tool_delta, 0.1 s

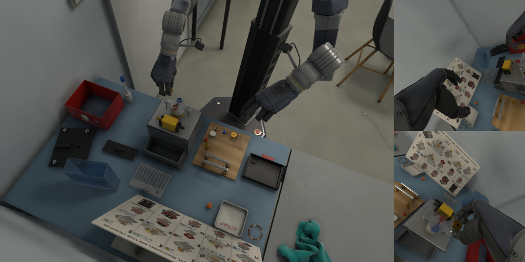R -77 782 604, 0 100 0, -32 0 -95, 18, tips 15 28 124, 24 62 126, 6 62 125, -10 43 56, -22 41 51. L 197 655 416, -23 97 -12, 85 26 45, 64, tips 15 -7 125, 24 -86 126, 7 -86 126, -10 -41 66, -21 -39 59. Base. Camera 1068, 3 88 48, 100 -4 0

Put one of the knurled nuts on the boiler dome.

R481500525500500506485t501510497i499494498m500496498r500500500l500500500 L500500500t500500500i500500500m500499500r500500499l500500500 B500500500
